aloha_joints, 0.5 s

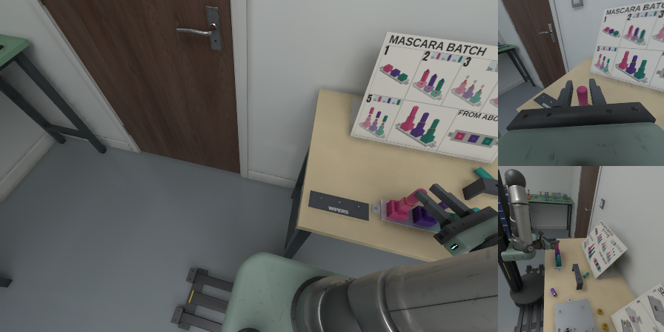R joints 56 17 -15 145 72 89 17, 319 -148 993, 79 59 -18, 60 -80 -1, 31. Torso joints 461. Base. Camera -1 169 1458, 51 14 -85, 27 -96 0
[0.976, 0.305, -0.258, 2.522, 1.264, 1.557, 0.294, 0.29, 0.461, 0.000, 0.000, 0.000]

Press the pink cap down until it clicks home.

[0.975, 0.301, -0.258, 2.522, 1.264, 1.558, 0.299, 0.00, 0.461, 0.000, 0.000, 0.000]
